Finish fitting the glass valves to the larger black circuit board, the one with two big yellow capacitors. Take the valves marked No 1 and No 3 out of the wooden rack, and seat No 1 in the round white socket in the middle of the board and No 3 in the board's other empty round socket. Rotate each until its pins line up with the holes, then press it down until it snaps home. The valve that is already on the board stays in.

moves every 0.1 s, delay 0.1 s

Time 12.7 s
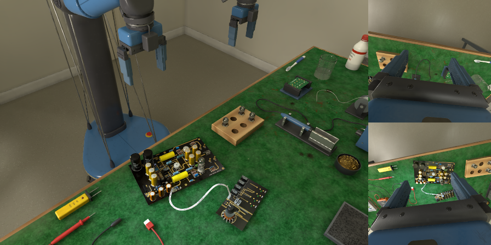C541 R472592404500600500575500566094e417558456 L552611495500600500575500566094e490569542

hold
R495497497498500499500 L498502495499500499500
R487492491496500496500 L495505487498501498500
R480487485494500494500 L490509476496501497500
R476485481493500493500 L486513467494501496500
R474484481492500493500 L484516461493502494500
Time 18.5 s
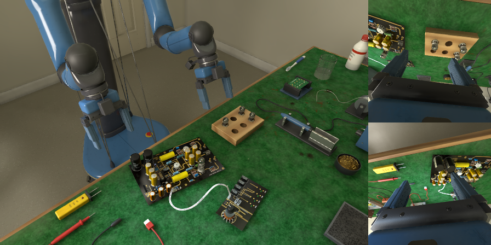C541 R448633386523593473575501566094e399624457 L527637432527589463581500559094e479618519

hold
hold
L504501503499493498494
L510503505499485497482
L516505508499478496500
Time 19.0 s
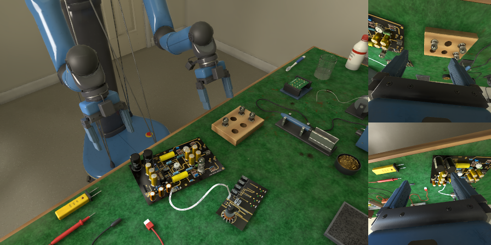C541 R448634386523593473575501566094e399624457 L528637432530588463578499562094e479619519

L520506510498472495470
L521508511498469494500
L522507511498468494480
L522507512498468494500
L522507512498468494489
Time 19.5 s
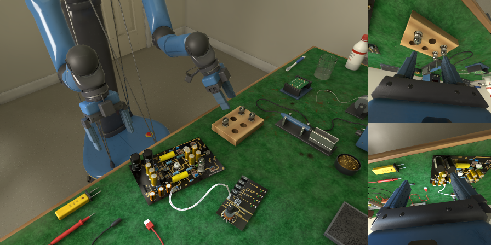C541 R448634386523593473575501566094e399624457 L539641437552583483536497593051e478618517

L521507511498469494500
L518506510498472494496
L513504508498479496500
L509502506498486497500
L504501504499493498500
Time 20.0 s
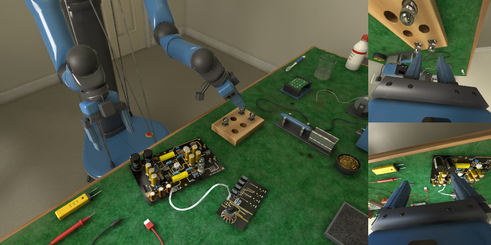C541 R448634386523593473575501566094e399624457 L549645443562577511483499599036e481610509

hold
hold
hold
L504507500500500501496
L509514501500500501494
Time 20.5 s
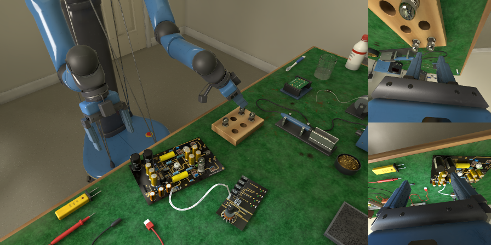C541 R448634386523593473575501566094e399624457 L550645444563576515477501597036e481609508

L509518502
L506518502
L503515501
L501512500
L500507500
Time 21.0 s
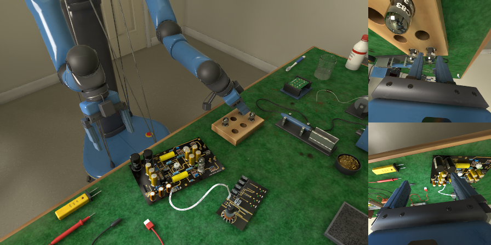C541 R448634386523593473575501566094e399624457 L554655444562577515477500597030e483609508

hold
hold
hold
L499500500500500500484
hold
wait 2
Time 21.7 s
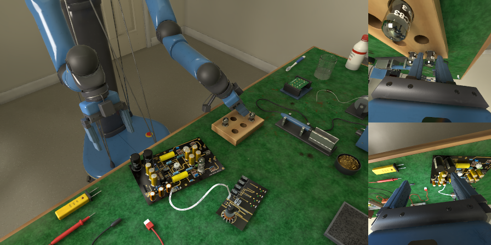C541 R448634386523593473575501566094e399624457 L554656444562577515477500597030e483609508

hold
hold
L501499500500504500500
L501498500500511500490
L500499499500520500500
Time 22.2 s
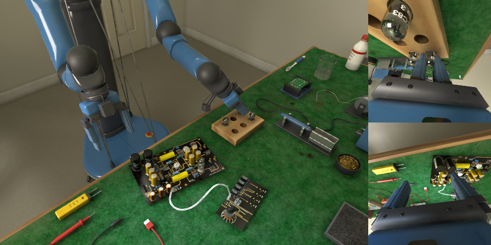C541 R448634386523593473575501566094e399624457 L554656444563577512481500598020e483609509

L500499498500528500500
L500499498500531499500
L500500498500532499500
L499500498500533500500
L499500498500533500500
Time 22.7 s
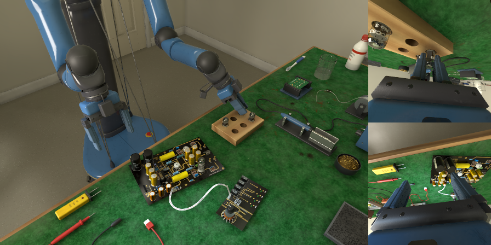C541 R448634386523593473575501566094e399624457 L554656443560577477536500593020e480622523

L499500497500532500500
L498500498500532500500
L498500499500533500500
L498500498500533500500
L498499498500530500500
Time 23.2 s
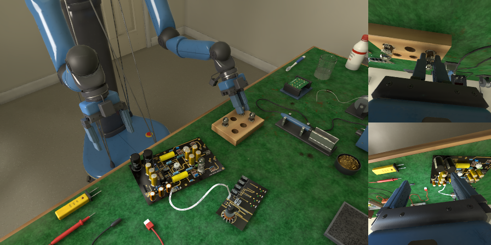C541 R448634386523593473575501566094e399624457 L553656442535577446583500555020e482626534

L498499499500524500500
L498500500500515500510
L499500500500506500500
hold
hold
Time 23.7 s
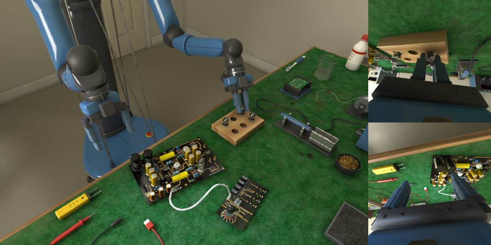C541 R448634386523593473575501566094e399624457 L552656441517577438596500527020e487624534

hold
hold
L500499500500495500500
L501500501500487500500
L501500501500477500500
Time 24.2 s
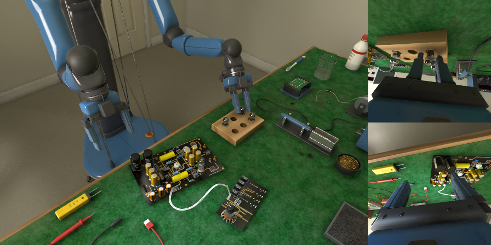C541 R448634386523593473575501566094e399624457 L552655441521577439594500533030e487624534

L502499501500467499500
L502498502500462500500
L502498502500461500500
L502499503500461500500
L502500503500460500500
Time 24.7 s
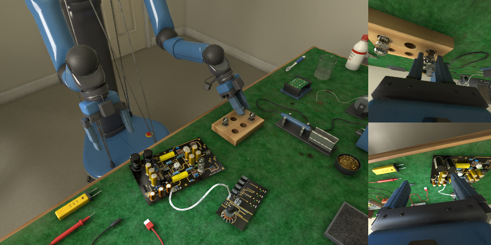C541 R448634386523593473575501566094e399624457 L553655442553577464555500583030e480625530

L502500503500460500500
L501500504500461500500
L500501504500465500500
L499501503500472500500
L499500502500482500500
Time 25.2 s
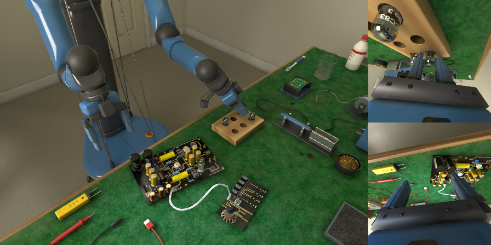C541 R448634386523593473575501566094e399624457 L554656444564577508488500599030e482614513

L500499501500492500500
hold
hold
L500500500500500500484
hold
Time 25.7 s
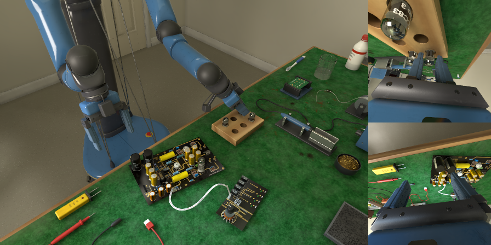C541 R448634386523593473575501566094e399624457 L554656444562577515477500597030e483608508

hold
hold
hold
hold
L500497500
L500488500500500500490
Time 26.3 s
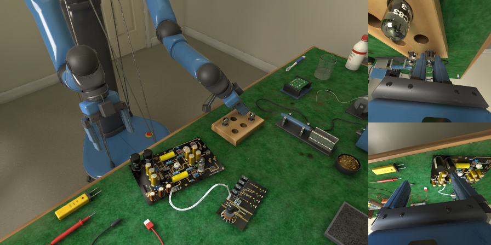C541 R448634386523593473575501566094e399624457 L554656444563577515476500597020e483608508

L499476500
L498464499
L495459496500502500500
L485467484500512500500
L474481472500522500500
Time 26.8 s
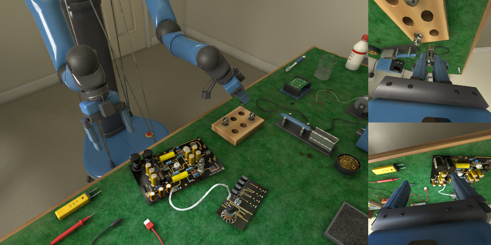C541 R448634386523593473575501566094e399624457 L552639442563577512480500598020e483608507

L465492463500529500500
L461498458500532500500
L459500456500533500500
L459500456500533500500
L458500457499533500500
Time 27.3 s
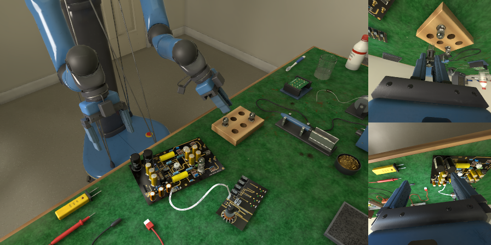C541 R448634386523593473575501566094e399624457 L531636421560577477537499593020e474612508

L458500457499534500500
L458500457500534500500
L457500457500533501500
L457499457500533501500
L458500458499533501500
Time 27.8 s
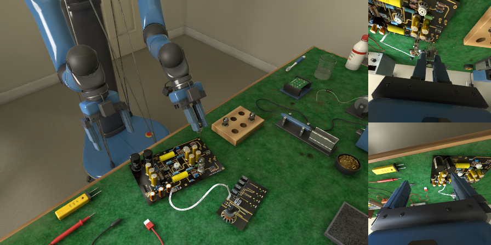C541 R448634386523593473575501566094e399624457 L508636397534577446585499553020e470611506

L464504465499530501500
L472509474500525500500
L483517484500519500500
L491524492500514501500
L497525498500510501500
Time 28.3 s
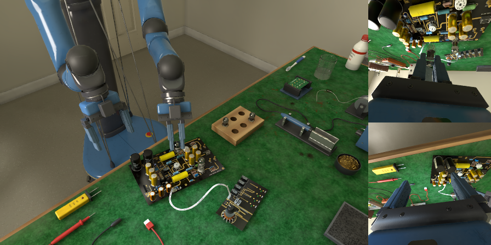C541 R448634386523593473575501566094e399624457 L492642383505577436600499508020e471602498

L500520500500507500500
L500512501
hold
L500500501500500500500
hold
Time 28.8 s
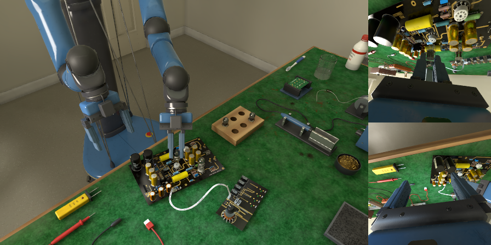C541 R448634386523593473575501566094e399624457 L491649382500577436600500499020e472601498

L500500500
L500504499500502500500
L499507499500503500500
L500506500
L500504500
L500504500
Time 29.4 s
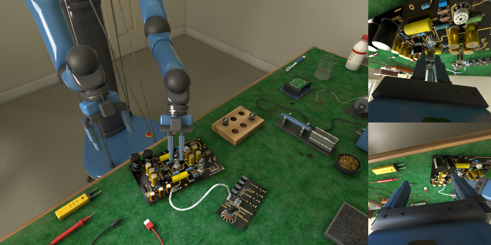C541 R448634386523593473575501566094e399624457 L491652382498577436600500496020e473600497

L500504501
hold
L500501499
hold
hold
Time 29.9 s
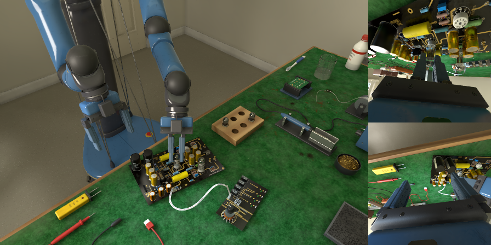C541 R448634386523593473575501566094e399624457 L491653382498577436600500497020e473600497

hold
L500501500
L500504500
L500506500
L500508500
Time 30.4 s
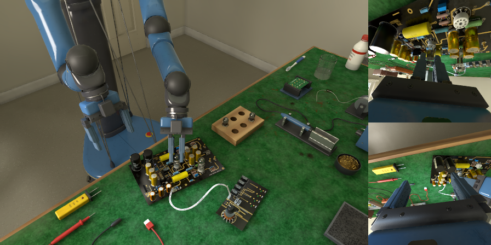C541 R448633386523593473575501566094e399624457 L491654382498577436600500497020e473600497

L500510500
L500512500
L500514500
L500516500
L500519500
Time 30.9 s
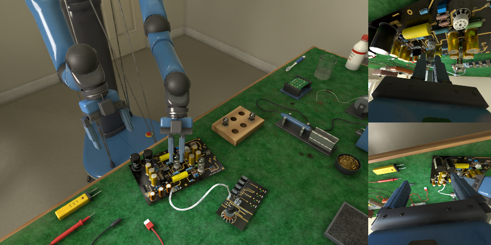C541 R448633386523593473575501566094e399624457 L491654382498576435600500497020e473599496

L500521500
L501503498
L500503499
hold
L500503500500500500500
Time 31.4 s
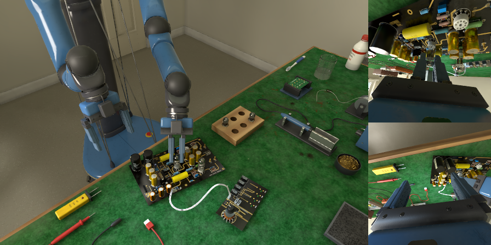C541 R448634385523593473575501566094e399624457 L491654382498576435600500496020e473600497

hold
R500501499 L500503499
L500501499
hold
R500500500
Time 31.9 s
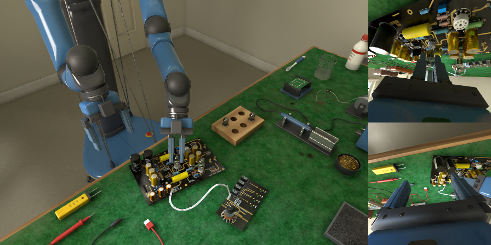C541 R448634386523593473575501566094e399624457 L491654382498576435600500496020e473600497

hold
L500501499500500500510
L500501499500500500506
hold
hold
hold
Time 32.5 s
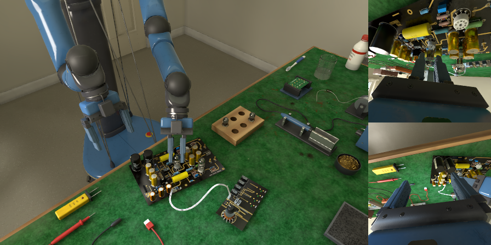C541 R448634386523593473575501566094e399624457 L491654382498576435600500496026e473600497

hold
L500496501
L500487502
L501479503501501500500
L505474506501503500500
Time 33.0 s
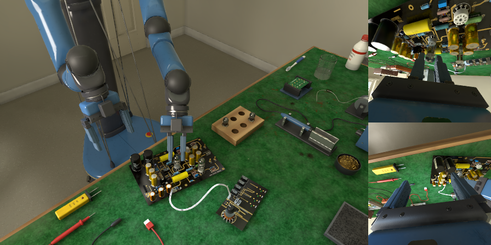C541 R448634386523593473575501566094e399624457 L491651382498576435600500496026e473600497

L512474513501506500503
L523485526502512500500
L532495535502517499505
L535500540502520499500
L536500541503520500505
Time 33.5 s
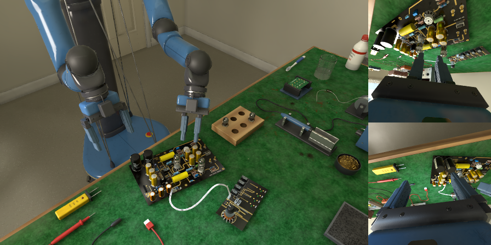C541 R448634386523593473575500566094e399624457 L503642394486578440597499475031e480604502

L537501541503520500500
L536501540503520499500
L536502540503520499500
L535503540502519499500
L533506537501516500500
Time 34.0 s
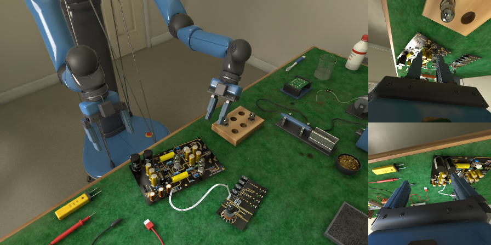C541 R448634386523593473575500566094e399624457 L523643416466581453581500441033e496602509

L528507531501512500503
L520506523501508500500
L512505515500505499500
L506503506500503499500
hold
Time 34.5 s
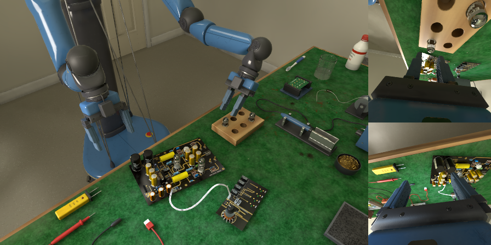C541 R448634386523593473575501566094e399624457 L535646430458582460569500428036e506597512

L500499500
hold
hold
hold
L496506496500500500495
L493513493500500500494
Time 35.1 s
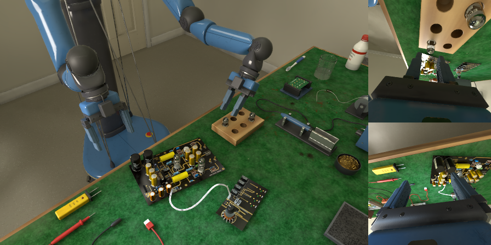C541 R448634386523593473575501566094e399624457 L535646430458582461569500427036e506597512

L493516494
L496516496
L498515498
L499513499
L500507500
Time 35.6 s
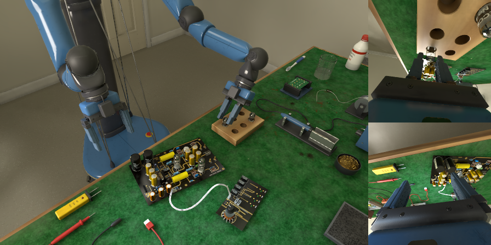C541 R448634386523593473575501566094e399624457 L533654427458582461568500427030e505595510

hold
hold
L500500500500499500484
hold
L500499501500500500500
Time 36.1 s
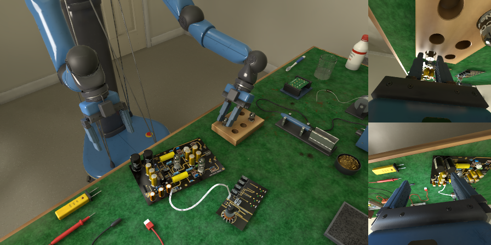C541 R448634386523593473575501566094e399624457 L533656427459582460569500428030e505595510

hold
L500500500
hold
L500500500500499500500
L500499499500492500500
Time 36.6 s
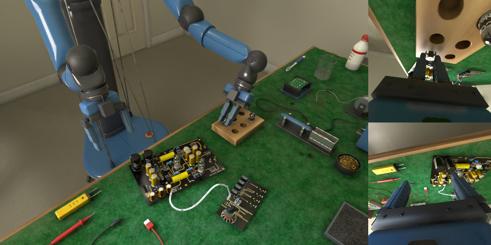C541 R448634386523593473575501566094e399624457 L533656427459582460569500428020e505595510

L501499499500483500490
L501499499500475500500
L501499499500469500500
L502500499500466500500
L502500499499465500500
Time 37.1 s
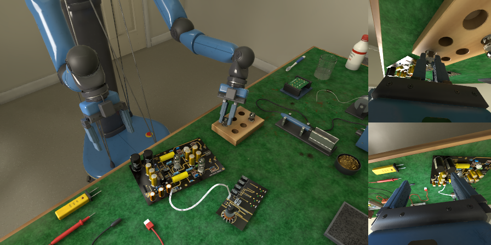C541 R448634386523593473575501566094e399624457 L534656426479582447593500463020e497610518

L503499500499465500500
L502500500500467500500
L502500500500472500500
L502500500500479500510
L501500500500489500500
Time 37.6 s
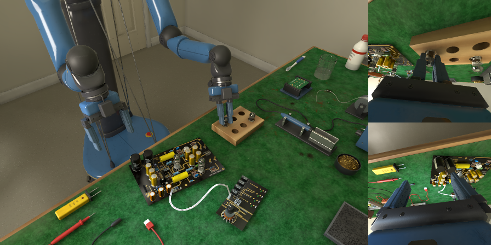C541 R448634386523593473575501566094e399624457 L535656426513582444598500522020e484621525

hold
hold
L500499500500501500500
L499499500500508500500
L498499500500517500500
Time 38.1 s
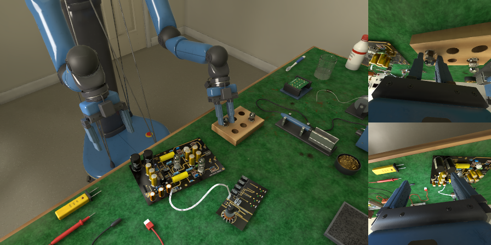C541 R448634386523593473575501566094e399624457 L535656426515582444597500525030e483621525

L498499500500525500500
L498499500500531501500
L498499500500534501500
L497499501500535500500
L497500502500535500500
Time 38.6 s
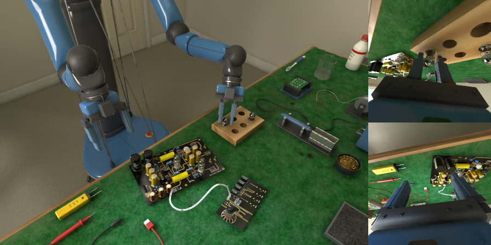C541 R448634386523593473575501566094e399624457 L534656426484582445596500472030e492615521

L498501502500534500500
L498500501500528500500
L499500501500521499500
L499501502500511499500
hold
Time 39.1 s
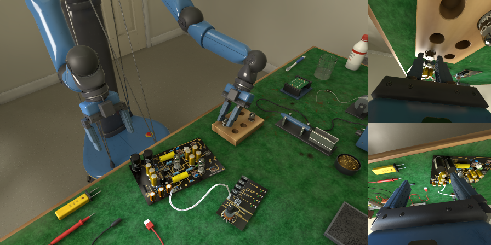C541 R448634386523593473575501566094e399624457 L533656427459582460569500428030e505596510

hold
L500499500500500500500
hold
hold
L500500500500500500484
hold
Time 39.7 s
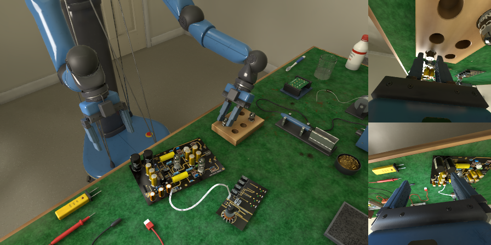C541 R448634386523593473575501566094e399624457 L533656427458582460569500427030e505595510

hold
hold
hold
hold
L500498500
L500489500
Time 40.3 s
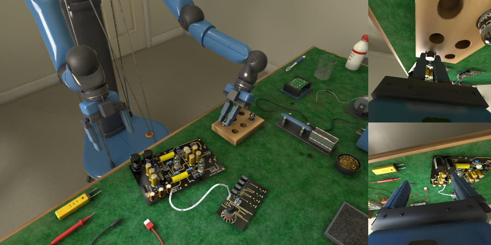C541 R448634386523593473575501566094e399624457 L533656427458582460569500427020e506595510

L500477500500500500490
L498465500
L496460498500498500500
L491468493500489500500
L486480487500479501500
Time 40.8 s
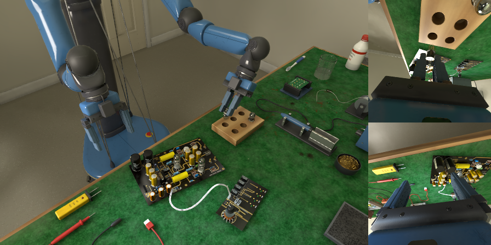C541 R448634386523593473575501566094e399624457 L532642426459582460570500429020e504597511

L482491483500472501500
L480497481500468500500
L478499481500467500500
L478499481500466500500
L478500481500466500500
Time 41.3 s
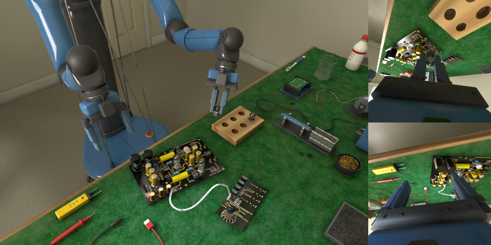C541 R448634386523593473575501566094e399624457 L522637417485582445596500473020e490611514

L478500481499466500500
L479500482499466500500
L479500482500466500500
L479500482500466500500
L479500483500467500500
